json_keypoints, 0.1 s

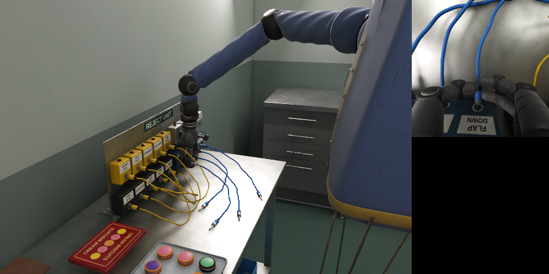R 764 -425 47, 2 0 -100, 0 100 0, 2, tips 0 -15 159, 15 6 160, -15 13 160. Base. Camera 148 821 689, 37 -86 -35, -92 -39 -2
{"arm": {"points": [761.7, -424.5, 167.4, 764.1, -435.9, 47.5, 764.1, -413.9, 47.4], "thumb": [0.0, -15.2, 158.6], "index": [15.2, 6.1, 160.2], "middle": [-15.2, 12.5, 160.2]}, "base": [0.0, 0.0, 0.000]}

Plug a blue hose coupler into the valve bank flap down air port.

{"arm": {"points": [770.4, -424.3, 167.0, 772.9, -434.7, 47.0, 772.9, -414.7, 46.9], "thumb": [0.0, -8.6, 154.6], "index": [15.2, -0.5, 156.4], "middle": [-15.2, 5.7, 156.9]}}
